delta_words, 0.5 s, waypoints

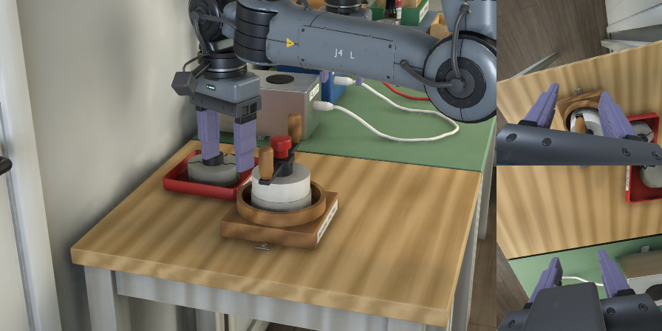R 160 461 1461, 0 100 0, -94 0 33, 56. L -42 456 1085, 0 100 0, -71 0 70, 60. Base. Camera 647, -1 40 92, 100 3 0

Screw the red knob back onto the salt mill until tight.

done
